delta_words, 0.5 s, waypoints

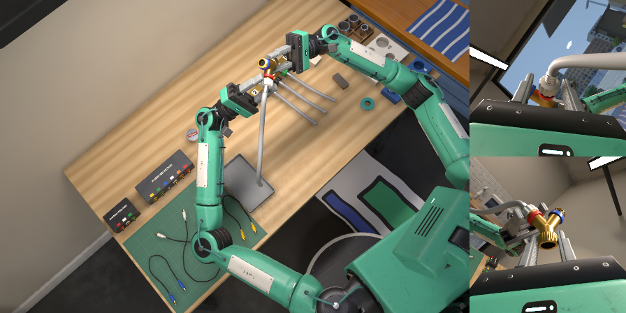R 0 994 653, -75 -34 -56, -4 -83 56, 33. L -19 981 582, 81 -56 20, 58 81 -7, 49. Camera 2332, -10 93 36, 99 11 0

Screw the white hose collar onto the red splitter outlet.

R right 1 up 1 tipaway 0 close 33 L right 2 tipright 1 close 23
